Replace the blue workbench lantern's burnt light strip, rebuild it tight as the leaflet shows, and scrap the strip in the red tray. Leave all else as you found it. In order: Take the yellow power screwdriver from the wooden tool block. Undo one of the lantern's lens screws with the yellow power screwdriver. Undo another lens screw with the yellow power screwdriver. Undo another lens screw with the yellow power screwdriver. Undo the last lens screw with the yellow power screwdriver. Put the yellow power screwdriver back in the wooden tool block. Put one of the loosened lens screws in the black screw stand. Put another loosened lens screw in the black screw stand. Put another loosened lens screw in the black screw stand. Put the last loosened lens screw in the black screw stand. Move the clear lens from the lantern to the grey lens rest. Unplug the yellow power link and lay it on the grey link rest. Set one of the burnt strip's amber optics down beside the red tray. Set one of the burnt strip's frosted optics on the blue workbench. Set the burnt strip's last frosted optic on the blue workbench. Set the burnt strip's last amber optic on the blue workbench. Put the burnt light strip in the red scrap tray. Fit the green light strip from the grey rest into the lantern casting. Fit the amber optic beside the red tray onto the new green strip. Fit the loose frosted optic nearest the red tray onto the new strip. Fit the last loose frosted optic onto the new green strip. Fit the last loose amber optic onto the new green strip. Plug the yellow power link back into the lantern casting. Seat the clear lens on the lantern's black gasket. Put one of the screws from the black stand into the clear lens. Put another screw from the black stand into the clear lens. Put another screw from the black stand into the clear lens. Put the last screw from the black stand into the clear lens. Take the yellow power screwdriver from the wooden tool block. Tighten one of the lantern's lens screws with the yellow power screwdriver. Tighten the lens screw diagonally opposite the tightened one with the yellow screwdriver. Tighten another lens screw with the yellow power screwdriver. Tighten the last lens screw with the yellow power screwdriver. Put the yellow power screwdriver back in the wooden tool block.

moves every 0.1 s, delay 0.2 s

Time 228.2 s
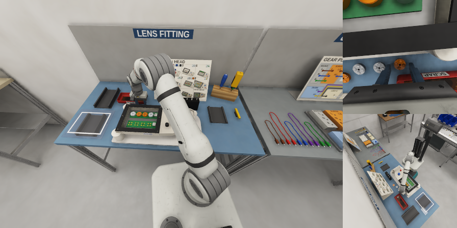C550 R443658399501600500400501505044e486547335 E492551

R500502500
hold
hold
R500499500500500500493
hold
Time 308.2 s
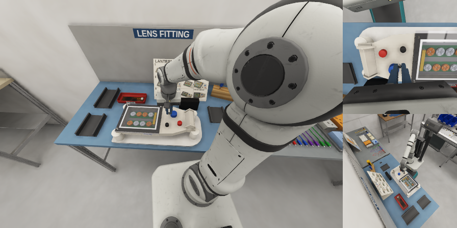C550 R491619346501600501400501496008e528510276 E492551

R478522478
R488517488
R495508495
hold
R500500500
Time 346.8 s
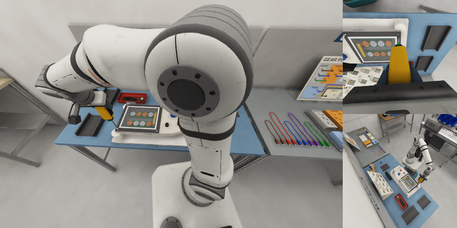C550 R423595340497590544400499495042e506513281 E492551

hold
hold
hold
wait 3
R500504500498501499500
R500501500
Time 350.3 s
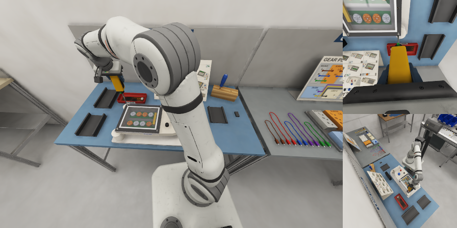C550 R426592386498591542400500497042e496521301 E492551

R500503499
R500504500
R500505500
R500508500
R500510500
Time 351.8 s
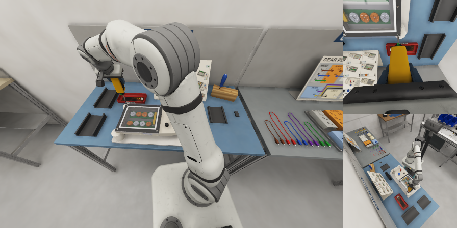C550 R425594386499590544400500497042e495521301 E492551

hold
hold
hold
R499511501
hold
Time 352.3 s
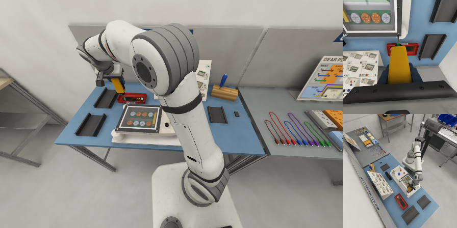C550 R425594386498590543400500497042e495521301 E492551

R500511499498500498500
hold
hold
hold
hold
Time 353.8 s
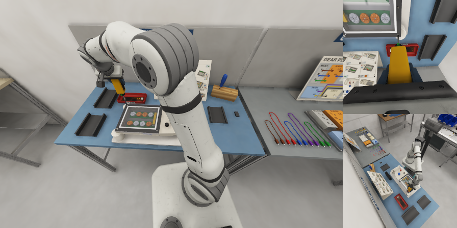C550 R425596386498590544400500496042e495521301 E492551

hold
hold
hold
hold
hold
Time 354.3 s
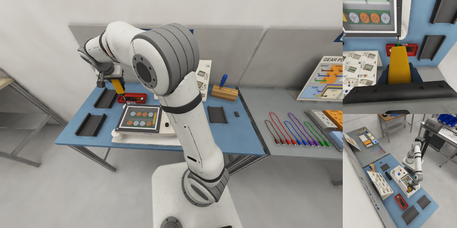C550 R425596386497590544400500495042e495521301 E492551

hold
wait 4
R500505500
R500502500498501500500
R500502499498499500500
R500501499499497500500
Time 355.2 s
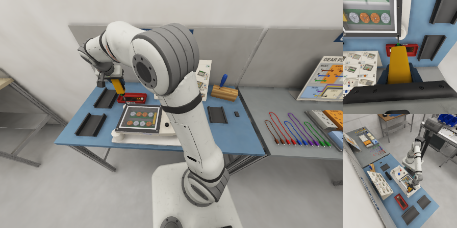C550 R425596386498590544400500495042e496521301 E492551

R500497499499496500500
R500493499
R501485498
R504480496
R518484483
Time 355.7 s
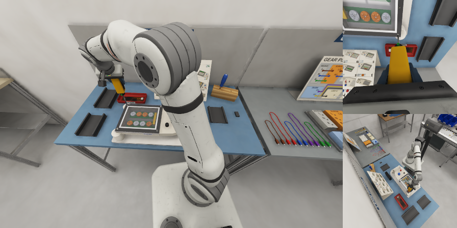C550 R425594386496591542400500491042e497520300 E492551

R534491469500501500500
R545494459
R548496456500502500500
R548498455499502499500
R549497454499502499500
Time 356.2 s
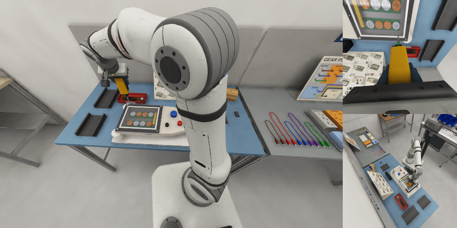C550 R440588373496590543400499492042e513512286 E492551

R549497454499502500500
R549497455500502500500
R549497455500502499500
R546498457499502499500
R536504467
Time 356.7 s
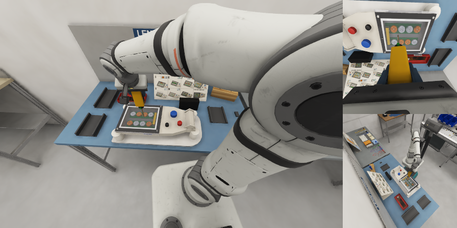C550 R465587349497590543400500495042e539510264 E492551

R523509479
R511508490500501500500
hold
hold
hold
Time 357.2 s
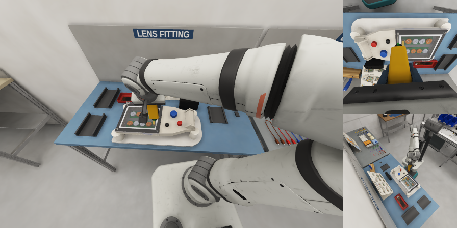C550 R479590336498590543400500497042e551513255 E492551

R499503501499500499500
R499506501498499499500
R498506501
R499504500
R500504499
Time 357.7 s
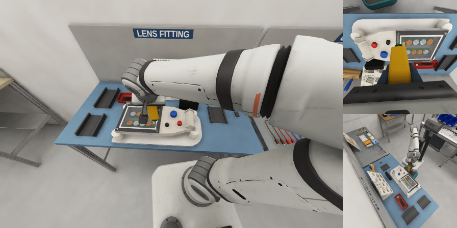C550 R479592337499591541400500496042e549512256 E492551

R500504500
R500504500
R501504500
R501506499
R500508500
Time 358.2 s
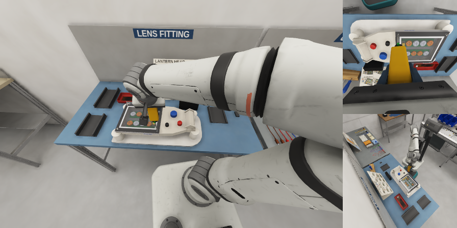C550 R479594337499591541400500496042e549512257 E492551

hold
R501509500
hold
hold
hold
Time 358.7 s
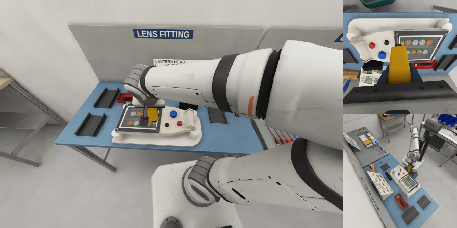C550 R478594337498590544400499496042e549512257 E492551

R499509499
hold
hold
R501509498
hold
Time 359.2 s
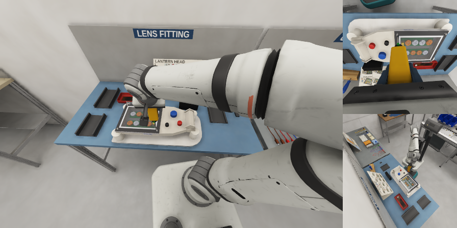C550 R478594337498590544400500496042e549512257 E492551

hold
hold
R501509498
hold
hold
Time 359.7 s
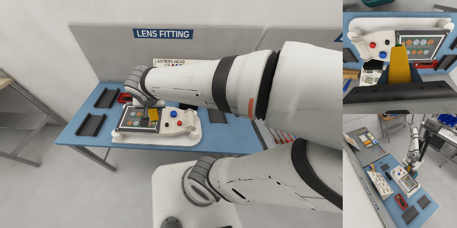C550 R479594337500590543400502496042e548512257 E492551

hold
hold
hold
hold
R502508500
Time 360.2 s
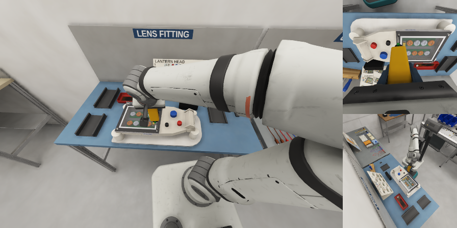C550 R478594337499591541400501496042e548512257 E492551

hold
hold
hold
R502508500
hold
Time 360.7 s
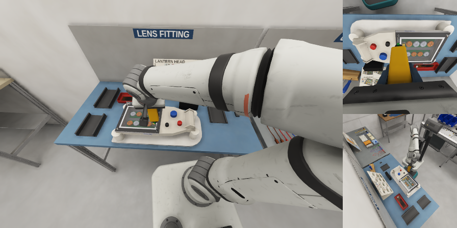C550 R478595337498591541400500496042e549512257 E492551

hold
R502506500
hold
hold
hold
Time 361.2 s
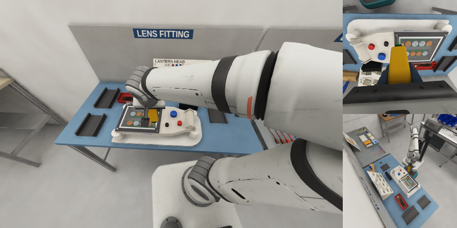C550 R478595337496591542400498496042e549512256 E492551

hold
hold
hold
R503506498
R503507498
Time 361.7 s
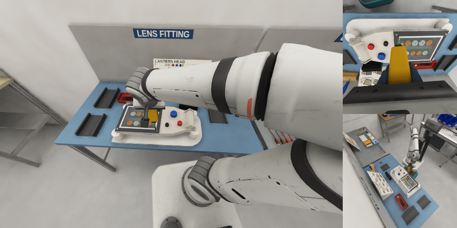C550 R478595337496590543400498496042e549512256 E492551

hold
hold
hold
hold
hold
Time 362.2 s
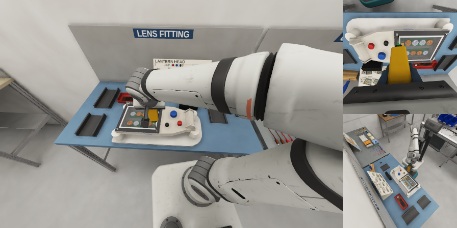C550 R478595337497590543400499496041e549512257 E492551

hold
hold
hold
R498507499
hold
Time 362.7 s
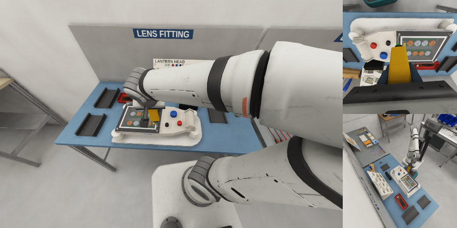C550 R479595337501591542400503496042e548512258 E492551

hold
hold
hold
hold
hold
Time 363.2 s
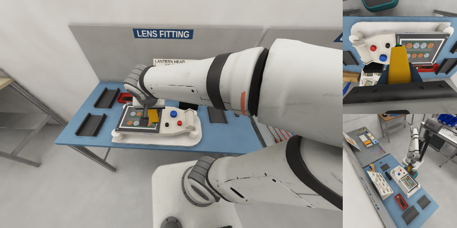C550 R478596336498592539400500496042e548512257 E492551

R502503502
R502501501501499498500
R502500500499497497500
R502499499499496497500
R502497499499496497500
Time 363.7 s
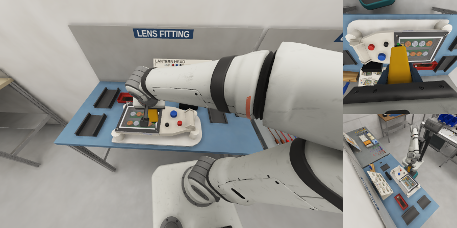C550 R478595337496591542400498495042e549512256 E492551

R503493499499497498500
R503488499
R502486499499500498500
R500488500500504499500
R500491500500506500500
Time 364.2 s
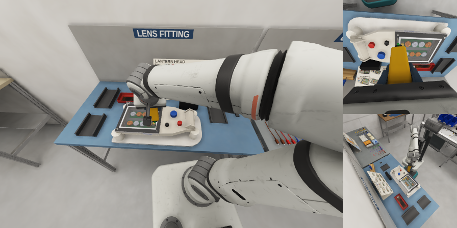C550 R478592337496591541400500490042e550513255 E492551

R501495500500505500500
hold
hold
hold
R500506500
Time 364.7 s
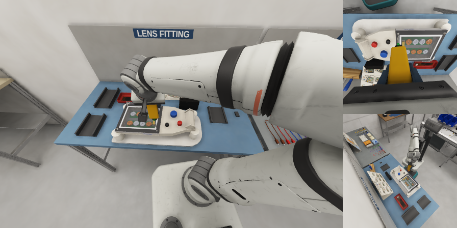C550 R479589337499591541400500497042e550512256 E492551

R500511499501500501500
R500511499
R501507499
hold
hold
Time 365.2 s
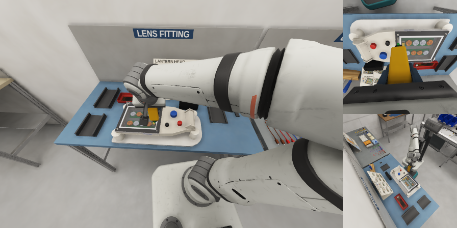C550 R479594337498591542400500497042e549512256 E492551

R500499500
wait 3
R501500499
R500501499
R500501500
R500502500500499499500
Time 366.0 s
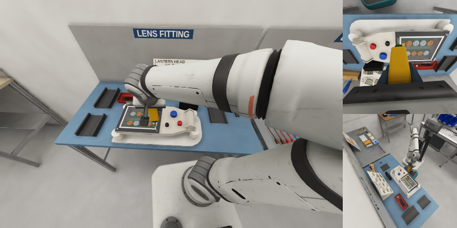C550 R479594337498591542400500497042e549512256 E492551

R500502500
R500503499500500500500
R501504499
R500507500
R500509500
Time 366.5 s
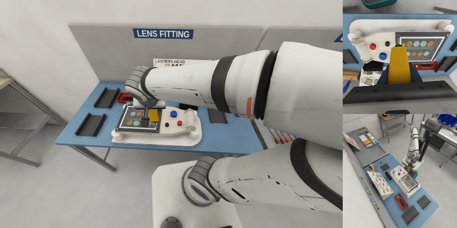C550 R479595337498591542400500496042e549512256 E492551

hold
hold
hold
hold
hold
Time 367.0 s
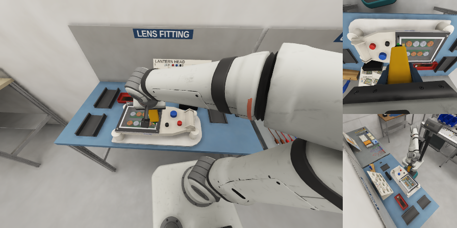C550 R479595337498590543400500495042e549512257 E492551

R501509501
hold
hold
hold
hold
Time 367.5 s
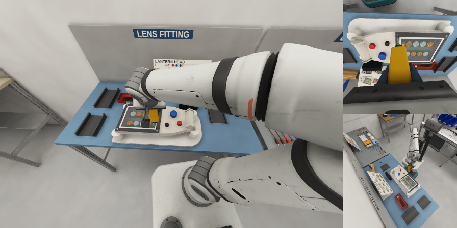C550 R479595337497590543400500494042e549512256 E492551

R501504500
R501501500
R501499500499500500500
R500499500499498500500
R500497500499497499500
R500494500499497499500
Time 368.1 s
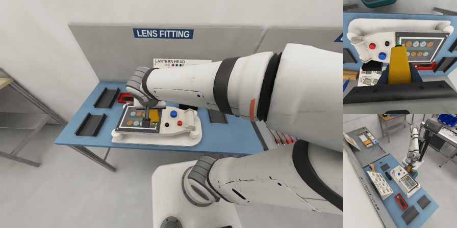C550 R479595337497591542400500493042e550512256 E492551

R501485501
R503477506
R509469521500502500500
R516465537501504500500
R524470547501505500500
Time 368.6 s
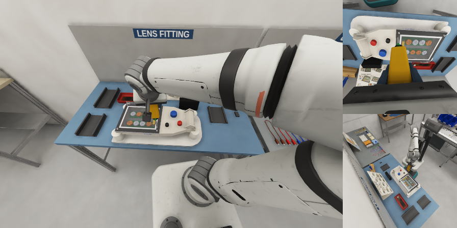C550 R480586341497591541400500491042e549513254 E492551

R532480551501506500500
R538489552501507500500
R541496552501506499500
R542499551501506499500
R543499551501506500500
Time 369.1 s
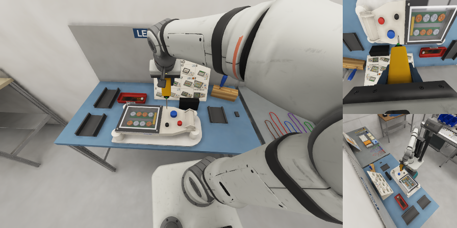C550 R497577367500591541400500501042e537510259 E492551

R545499549500506500500
R547499546500506499500
R549499543501506499500
R552499541501506499500
R554499538501506499500
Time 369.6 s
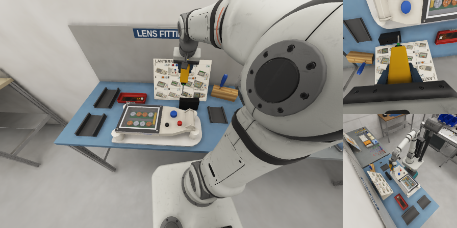C550 R521577392505591541401500512042e530510276 E492551

R556499536500505499500
R557499532500505500500
R559499530501505500500
R559499530501505499500
R559500529501504499500
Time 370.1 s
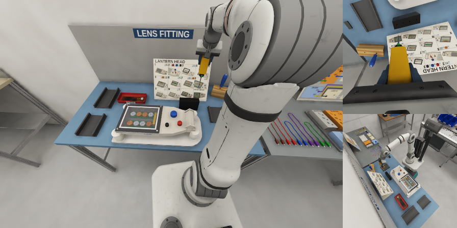C550 R551577410508591540402500521042e534512294 E492551

R559503528500504500500
R560505526500505500500
R561510523501505499500
R561515520501504499500
R560520516500504499500
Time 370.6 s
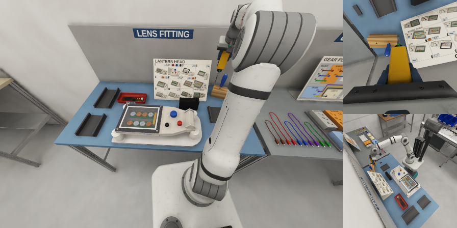C550 R582580424512591540404500529042e545520312 E492551

R559524513500504500500
R557527511500503500500
R553528509501503499500
R537528507
R519525503500502500500
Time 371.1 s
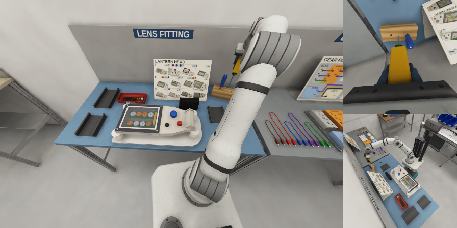C550 R613593431514591539406500534042e560531326 E492551

R506515501500501500500
hold
R500499499
hold
hold
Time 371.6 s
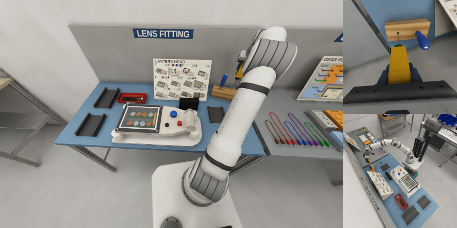C550 R618600432515591539407500536042e563534328 E492551

hold
R499503498
R499508497
R499511498
R500512499
R500515500
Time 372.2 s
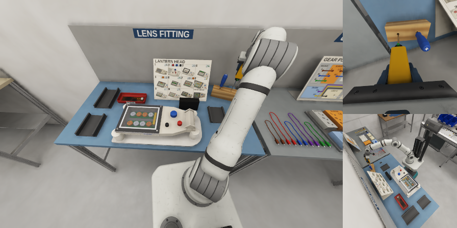C550 R618603431515591539407500536042e563534328 E492551

R500518500
R500522499
R500525499
R500524500
R500520500
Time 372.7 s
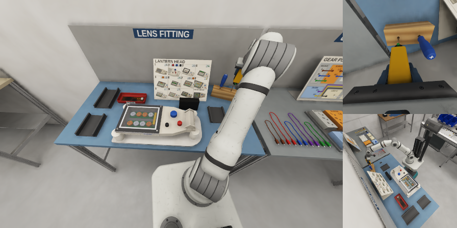C550 R618613431515591539407500536042e564536330 E492551

R500511500
hold
hold
R500500500500501500528
hold
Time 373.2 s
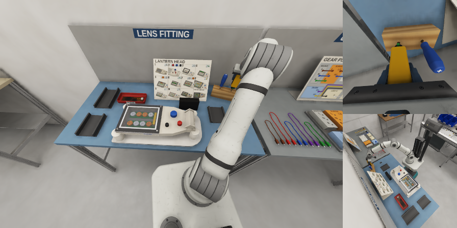C550 R618620431515591539407500536042e565537331 E492551

hold
hold
hold
hold
R500498499
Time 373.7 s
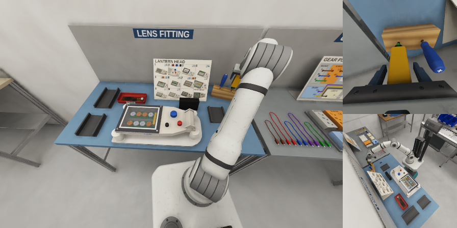C550 R618620431515591539407500536070e565538331 E492551

R498489495
R496477490
R494465484
R493459481
R492453479
R491450479500499500500
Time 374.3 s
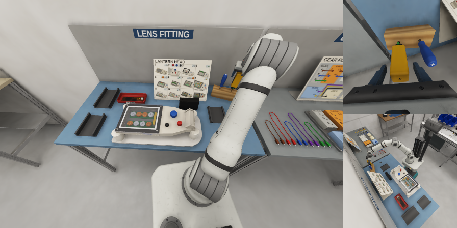C550 R616610427515591539407500536070e562531324 E492551

R493458481
R495470487500500500500
R498486494
R499495498
hold
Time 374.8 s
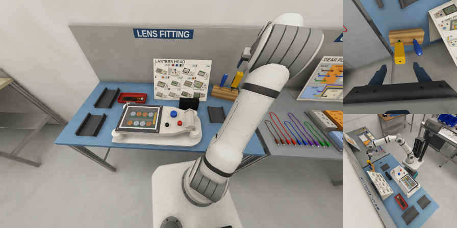C550 R613589418515591539407500536070e557523315 E492551

hold
hold
hold
hold
R500500500
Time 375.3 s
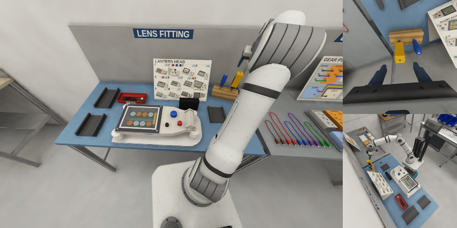C550 R613588418515591539407500536070e557523315 E492551

hold
hold
hold
hold
hold
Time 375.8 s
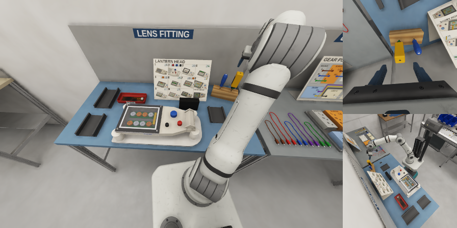C550 R613589418515591539407500536070e557523315 E492551

done
